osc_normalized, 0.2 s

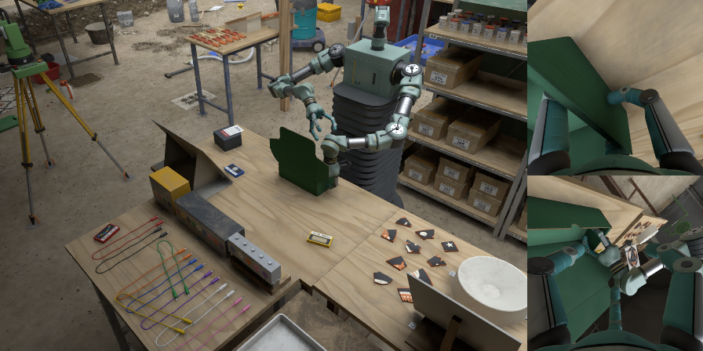R 445 12 979, 33 78 -53, -12 59 80, 96, tips 0 -56 146, 48 28 146, -48 28 146. L 590 166 806, 0 0 -100, 2 100 0, 40, tips 0 -4 131, 29 -28 147, -30 -28 147. Base. Camera 1852 1063 2030, -55 -58 -60, -70 71 -4

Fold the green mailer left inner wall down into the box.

[0.000, 0.000, 0.000, 0.000, 0.000, 0.000, -0.35, 0.000, 0.000, 0.000, 0.000, 0.000, 0.000, 0.000, 0.000, 0.000, 0.001, -0.015, 0.039, 0.000, 0.000, 0.000, 0.21, 0.000, 0.147, 0.063, 0.061, -0.001, 0.000, -0.064, -0.009, 0.000, 0.000, 0.000, 0.000]
